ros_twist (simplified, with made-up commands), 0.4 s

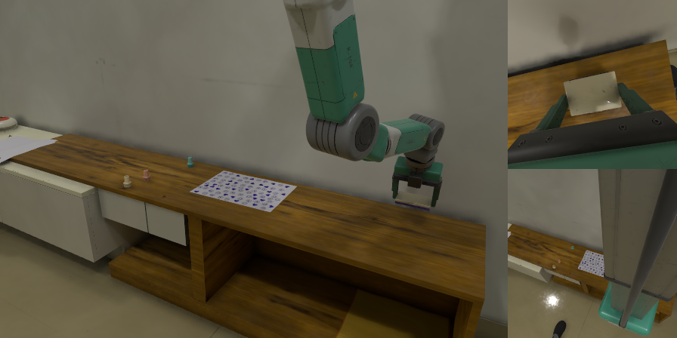R 515 -144 77, 34 0 -94, 0 -100 0, 90. Base. Camera -541 -231 552, 81 46 -38, 49 -87 0

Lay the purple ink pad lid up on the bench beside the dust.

twist: {linear: {x: 0.000, y: 0.000, z: 0.000}, angular: {x: 0.00, y: 0.00, z: 0.00}}
gripper: {position: 0.083}
cmd_vel: {linear: {x: 0.000, y: -0.065}, angular: {z: 0.000}}
